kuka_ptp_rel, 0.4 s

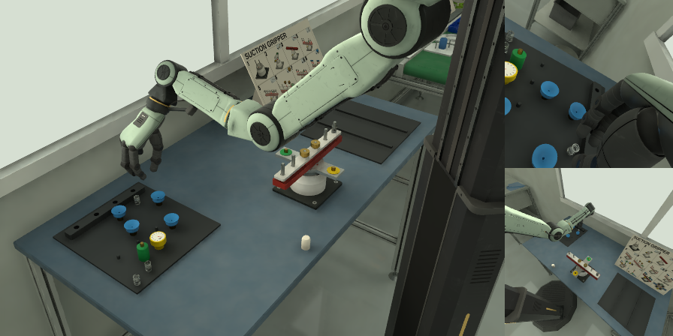R joints 46 36 64 36 -93 -77, 589 -354 115, -1 0 -100, 82 57 -1, 20, tips 20 37 148, 31 76 150, 9 76 150, -13 48 79. Torso joints 737. Base. Camera 411 812 916, -8 -82 -57, -100 10 -1

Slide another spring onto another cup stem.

PTP_REL {A1 -2.66, A2 6.63, A3 -16.62, A4 0.13, A5 5.78, A6 -8.97}
